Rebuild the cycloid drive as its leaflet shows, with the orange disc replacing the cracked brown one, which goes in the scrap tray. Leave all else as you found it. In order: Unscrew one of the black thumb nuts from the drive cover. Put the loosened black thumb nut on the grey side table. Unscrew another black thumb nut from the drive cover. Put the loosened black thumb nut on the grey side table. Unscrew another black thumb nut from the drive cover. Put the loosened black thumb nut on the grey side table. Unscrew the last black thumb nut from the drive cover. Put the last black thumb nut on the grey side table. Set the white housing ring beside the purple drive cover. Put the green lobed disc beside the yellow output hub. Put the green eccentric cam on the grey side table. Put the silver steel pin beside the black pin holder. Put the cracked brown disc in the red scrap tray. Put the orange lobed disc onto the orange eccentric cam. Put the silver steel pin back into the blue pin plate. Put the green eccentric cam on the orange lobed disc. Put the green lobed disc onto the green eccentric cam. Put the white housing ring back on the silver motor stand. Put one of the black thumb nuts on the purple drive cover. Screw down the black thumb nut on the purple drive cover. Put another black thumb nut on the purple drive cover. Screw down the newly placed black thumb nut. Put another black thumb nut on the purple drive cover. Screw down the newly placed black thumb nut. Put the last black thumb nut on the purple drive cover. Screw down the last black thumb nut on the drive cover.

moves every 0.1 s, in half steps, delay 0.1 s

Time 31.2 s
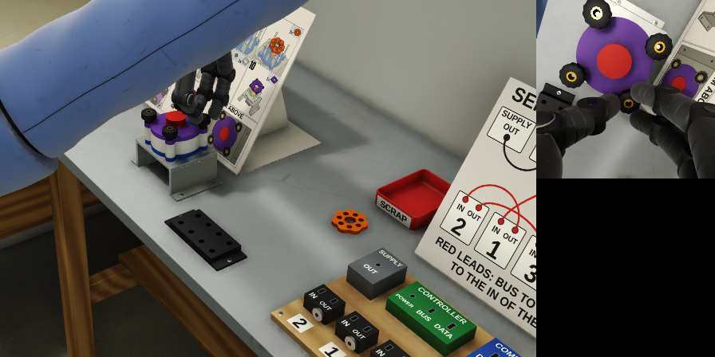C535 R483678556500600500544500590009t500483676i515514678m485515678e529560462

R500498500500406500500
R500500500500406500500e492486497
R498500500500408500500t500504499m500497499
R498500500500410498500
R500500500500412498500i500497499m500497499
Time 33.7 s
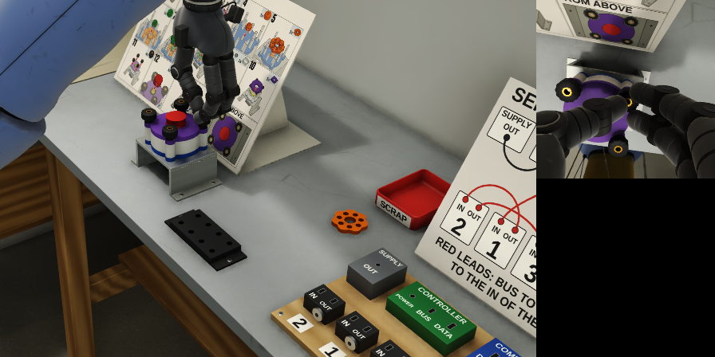C535 R483678557500600499576499435000t500490674i515513678m485512677e510536465

R494502499500402500500e480480502
R494502499500402500500
R494500499500402502500e484484502
R494500499500404502500
R494502499500432500500
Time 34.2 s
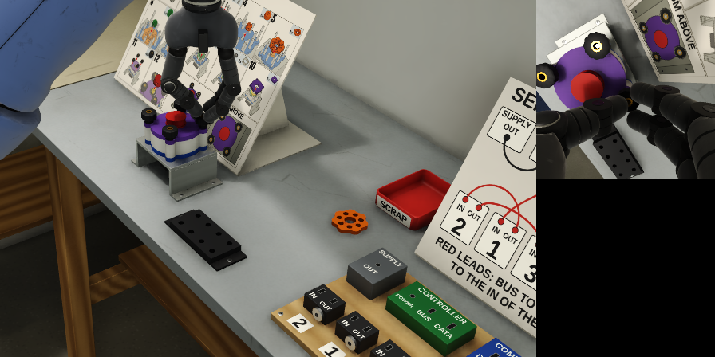C535 R483678556500600500598500522000t500491674i515513678m485512677e504530465

R494502499500470500500
hold
hold
R494498499500504500500t500504498m500493497
R494496501500512500500t500499500i500496498m500497499e529524493
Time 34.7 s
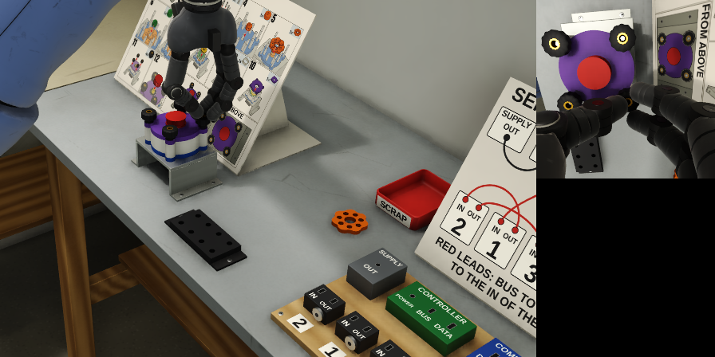C535 R483678556501600500586500551000t500491674i515513678m485512677e502528465

R492496501500544502500t500493502i500502500m500503500e570562486
R494496501502576502500t500490503i500505501m500506501e574568487
R496498502500594500500i500506501
R496498503500598500500t500495501i500504500
R495498505500598500500e524530499
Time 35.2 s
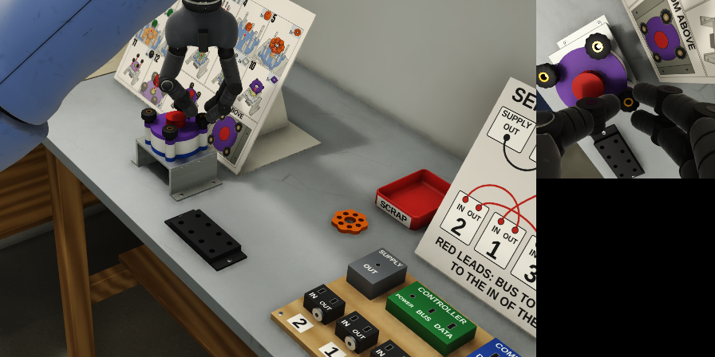C535 R483677556500600500600500503013t500482676i515517678m485517678e513539464

R498498502500598500500
R498498502500598500500e520524498
R500498502500598500500
R500498502500598500500e520524500
R500500502500600500500
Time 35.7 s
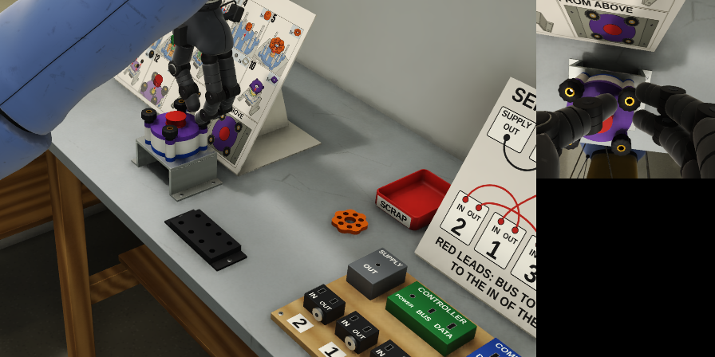C535 R483677557500600500562500421016t500480676i515519678m485518678e519545463

R500498502500598500500e518524498
R500498500500598500500
R500496500500598500500e517522496
R500498498500598500500
R498498498500596500500e516522498
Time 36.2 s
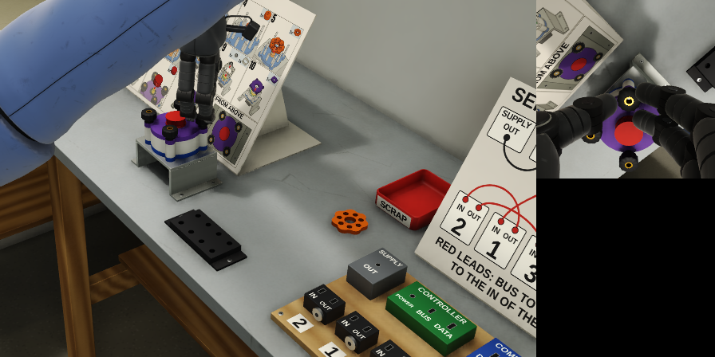C535 R484677557500600500473500404016t500480676i515519678m485518678e523551463

R498498500500592500500
R498498500500588500500e512518499
R498498498500588500500e502504498
R498498498500590500500e502504498
R496498498500592500500
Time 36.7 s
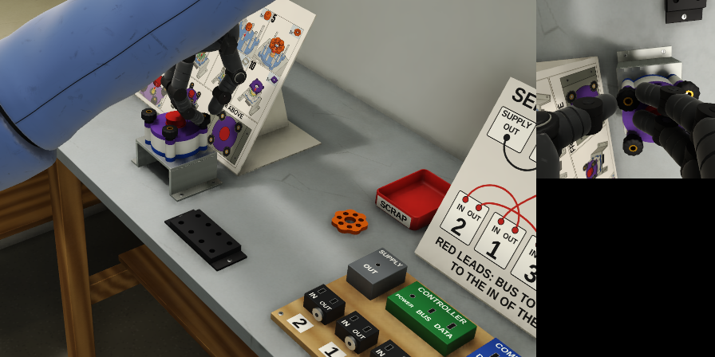C535 R484678557500600500409500459016t500480676i515519678m485518678e526554462

R498498498500594502500e514522498
R498498496500594502500
R496496498500594500500e512520499
R494498497500594500500
R494498499500594500500e510520501
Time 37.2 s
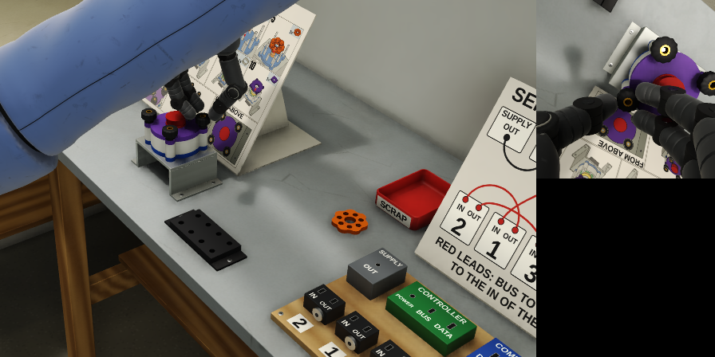C535 R484677556500600501411500545016t500480676i515519678m485518678e529559461

R496498500500594500500
R496498498500594500500e510518501
R494498497500594502500
R494498499500594502500e510518501
R496498502500594500500
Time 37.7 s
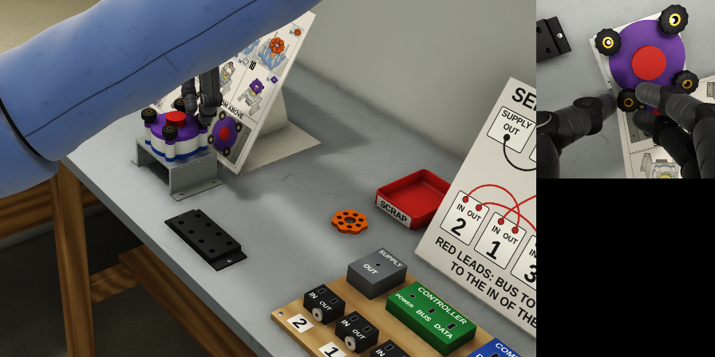C535 R483677556500600500479500598016t500480676i515519678m485518678e531563462

R494498501500594500500
R494500501500584500500t500505500i500496500m500495500e506516503
R496500500500546500500e498496500
R496500500500510500500i500496500e494486497
R496500500500496500500t500501499i500499500m500498499e492482497
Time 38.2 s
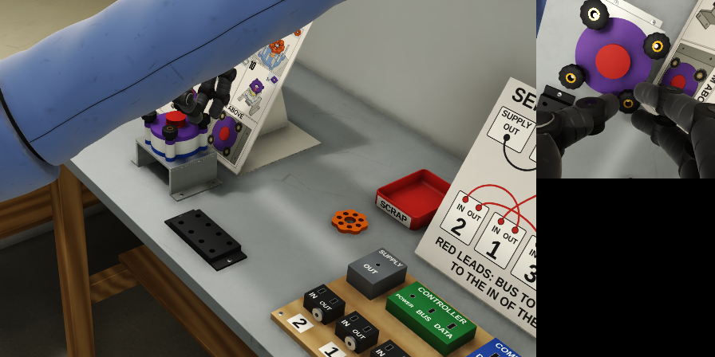C535 R483678556500600500551500586011t500483677i515516678m485516679e532565462

R498502500500484500500t500503498i500498499m500496498e490482497
R498500500500452500500
R498500500500420500500t500504499i500498499m500495499e494488497
R500500500500408500500
R498500500500406500500m500496499e492488497
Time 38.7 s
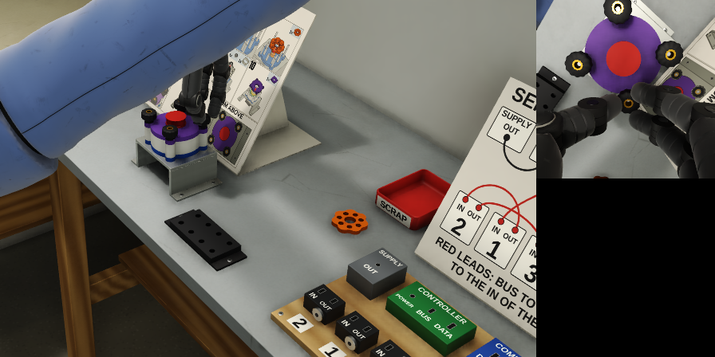C535 R483678556500600500519500598007t500485675i515514677m485514678e529560462

R498500500500404498500
R498500500500404498500
R498500502500406500500e492488501
R498500502500408500500
R498500502500410500500e502504502
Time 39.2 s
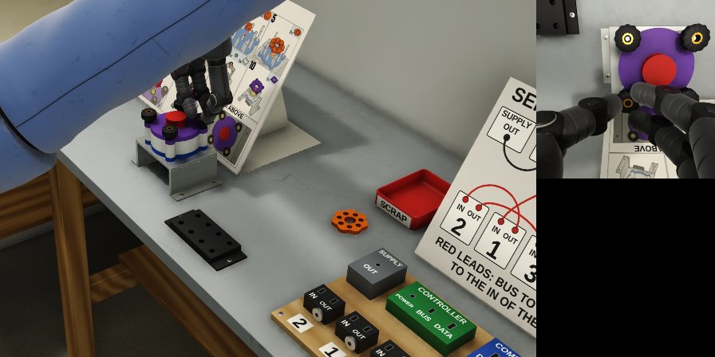C535 R484678556500600500436500577006t500485676i515514677m485514678e526555461

R498500502500410500500
R498500502500408500500
R498500502500406498500e491488505
R496500503500404498500
R496500503500402498500e487484505
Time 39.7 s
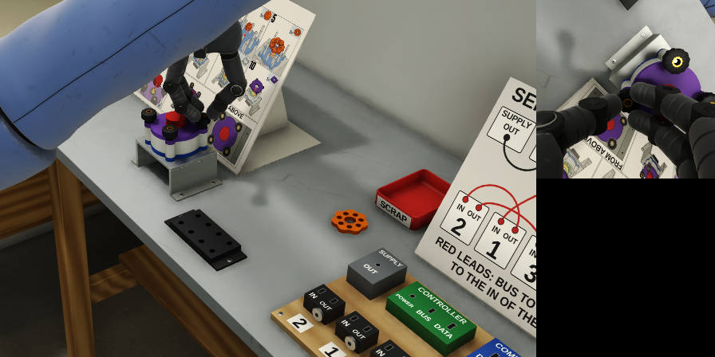C535 R484678556500600500400500502006t500485676i515514677m485513678e525553462

R496500503500402500500
R496500503500402500500t500505498i500498499m500496498e485484504
R496500502500400500500
R494500501500400498500t500506498i500496499m500495498e485482504
R494500501500402500500
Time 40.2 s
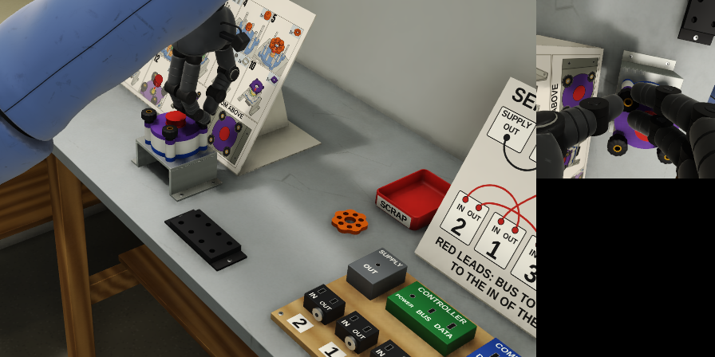C535 R484678557500600500438500421004t500487675i515514677m485513677e521548463

R494500501500402500500t500506498i500495499m500494498e485482504
R496502502500404500500
R496502502500432500500t500504498i500494498m500494498
R498502502502470500500
Rt500505498i500492497m500493497
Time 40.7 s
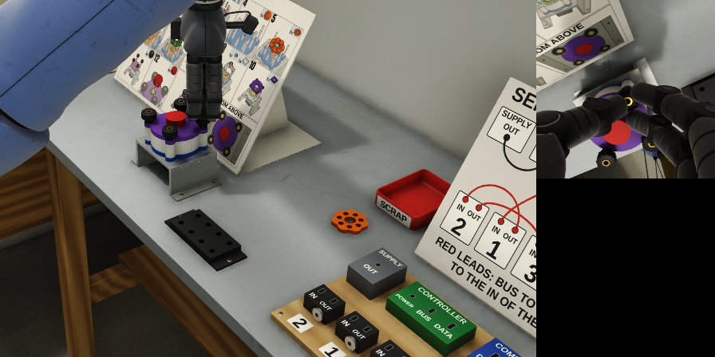C535 R483678557500600499517499401000t500490674i515514677m485512677e516542464

hold
hold
R498500502t500503499i500494498m500495498
R498498502t500497501i500499499m500500499
R498498502500522500500t500491503i500503501m500506501e502504500
R500496502500552500500t500489503i500504501m500507501
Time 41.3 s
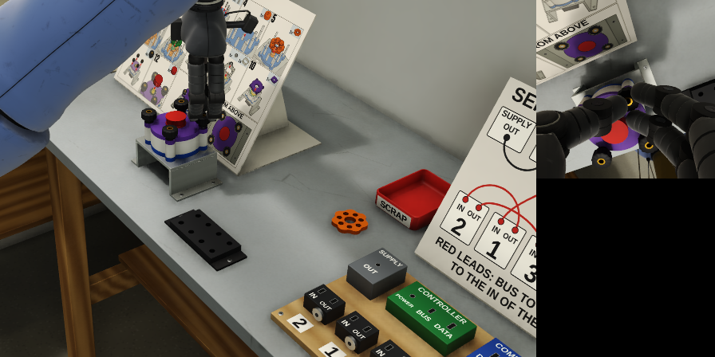C535 R483678557499600500520500402000t500490674i515514677m485512677e517542463

R500496500500570500500t500489503i500505501m500507501
R498498500500572500500t500495501i500503500m500503500e516518498
R498500500500550500500t500494500i500506500m500506500
R496502500500520498500
R496506500t500497500
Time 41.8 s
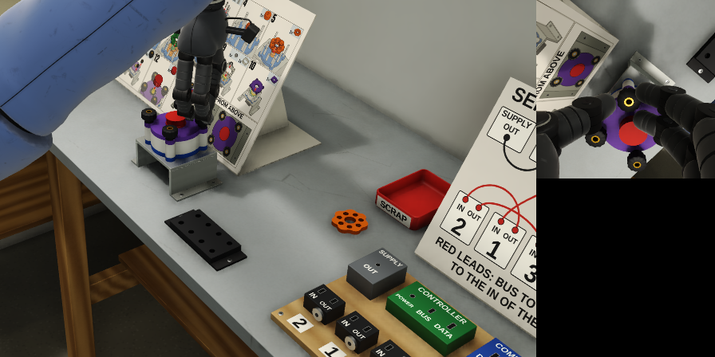C535 R484678557499600500468500405019t500478677i515520678m485520678e519545463

R496508500500500500500
R498510500
R498510500t500502500i500498500m500499500
R498506500t500505500i500495500m500495500
Rt500505500i500495500
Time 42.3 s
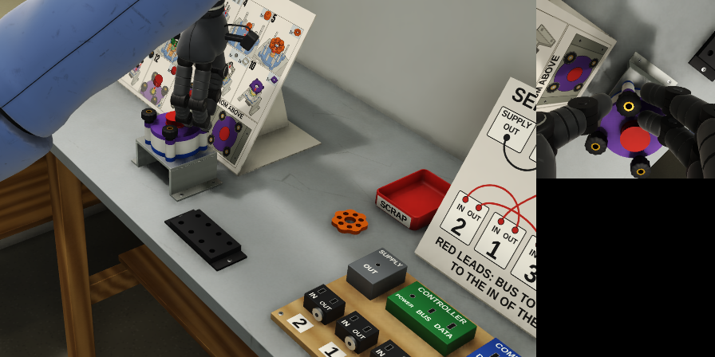C535 R484680557500600500466500406025t500475677i515523678m485524678e520547464

Rt500505500i500495500m500495500
Rt500502500i500498500m500499500
Rt500506498i500496498m500497499
Rt500509496i500493497m500495498
R496498502500472500500m500494498
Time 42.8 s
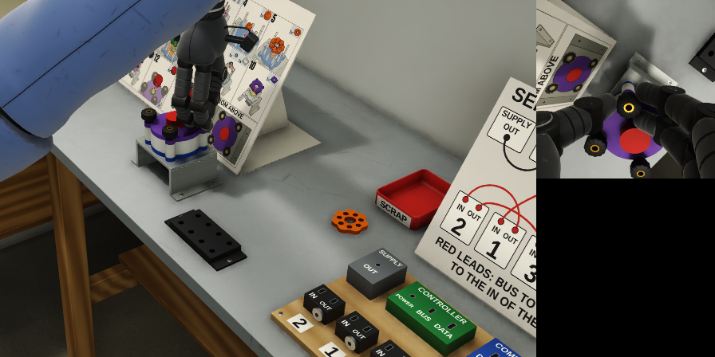C535 R484681557500600500466500406016t500480677i515519678m485519678e520547464

R494498501500434500500t500509497i500492498m500493498e487488505
R494498499500414498500t500509497m500492498
R494496499500410498500t500511496i500490497m500492497
R494498499500408500500m500492497e485482504
R496498500500410500500
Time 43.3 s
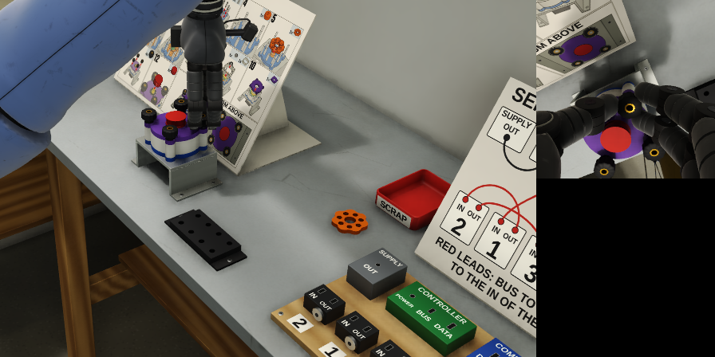C535 R483681557500600500523500403013t500482676i515518678m485517678e517544465

R496496500500436498500i500490496
R496494500500474500500
R496492500
R498492500500500500500
R498494500
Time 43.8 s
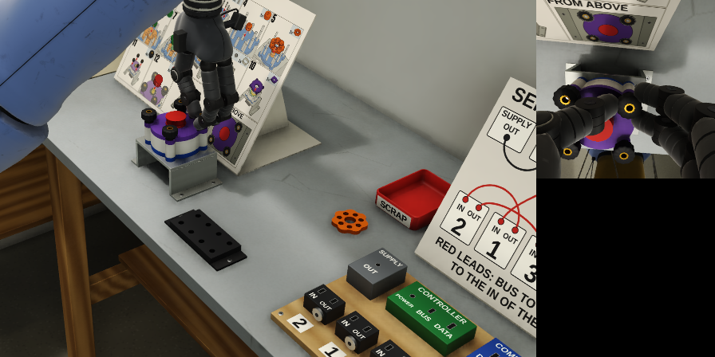C535 R483680557500600500564500423013t500482676i515517678m485517677e514540465

hold
hold
R496490500
R496480500500502500500
R498472500500510500500
R500464498500524500500
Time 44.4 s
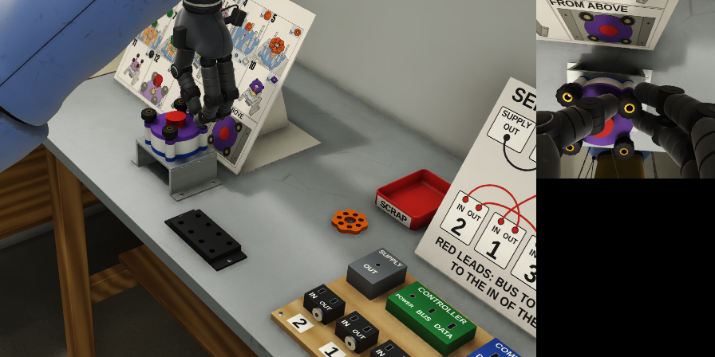C535 R483678557500600500564500423013t500482676i515517678m485517677e513539464

R506458485500556500500e504492468
R516462468500586500500e516500452
R531492443500598500500e538522438
R543528427500600500500e552542434
R541564430498600500500e557558448
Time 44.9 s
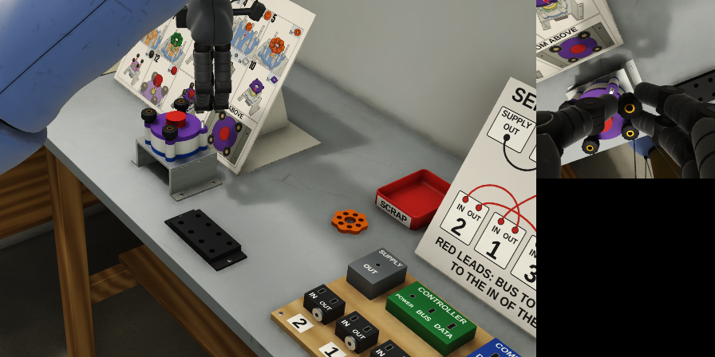C535 R487671550500600500510500401013t500482676i515517678m485517677e517539452

R531584443498600500500e554568470
R519592460498598500500e550570490
R511588473500598500500e544568501
R506574485500596500500e535562510
R501556494500594500500e529554510
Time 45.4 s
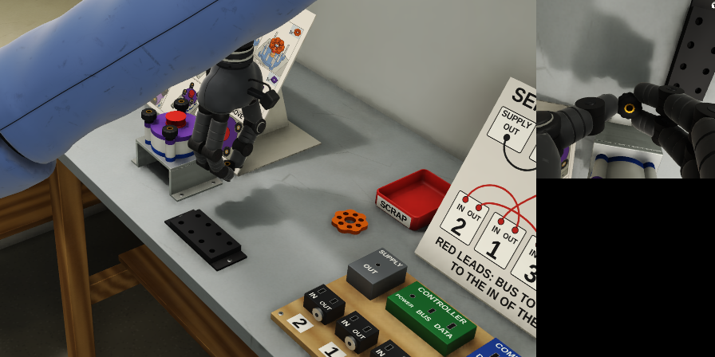C535 R496693536499600500425500433013t500482676i515517678m485517677e531556445

R498542498500566500500
R498532500500528498500e521542507
R498520500e522544501
R498514500e521540496
R498508500e513526495
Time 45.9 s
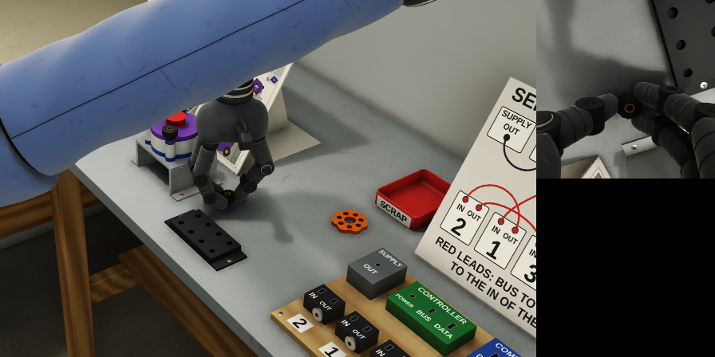C535 R496705535500600500403500476013t500482676i515517678m485517677e537568448

R498502500500500500500
R496498502
hold
hold
hold
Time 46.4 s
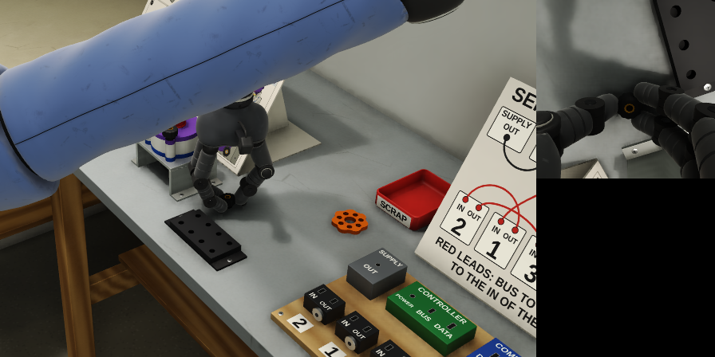C535 R496706535500600500403500476013t500482676i515517678m485517677e538571448

Rt500507497i500494498m500495498
Rt500501500i500499500m500499500
Rt500499500i500501500m500501500
Rt500498500i500502500m500503500
Rt500497500i500504500m500504500
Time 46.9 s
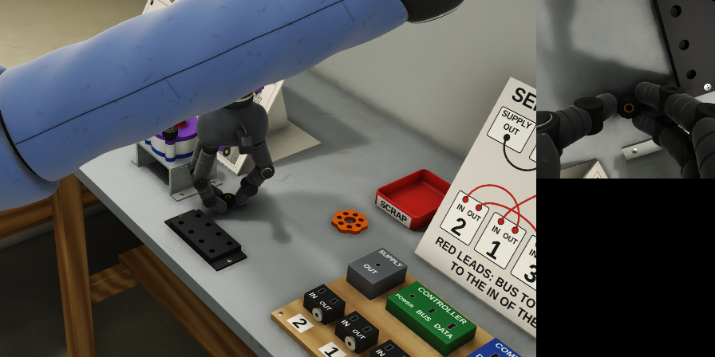C535 R496706535500600500403500476016t500480677i515519678m485518678e538571448

Rt500496500i500504500m500504500
Rm500503500
hold
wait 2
R498494500
R498488500
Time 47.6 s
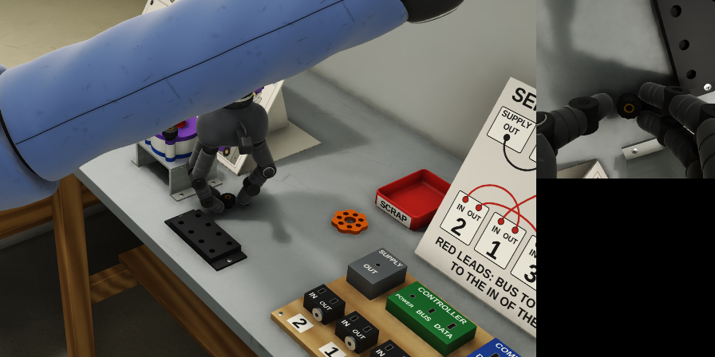C535 R496706535500600500403500476024t500476677i515523678m485523678e538571448

R496478500t500499500i500501500
R496468500m500501500
R498458500
R498444500e490472481
R496426503500516500500t500501500i500499500e484462480
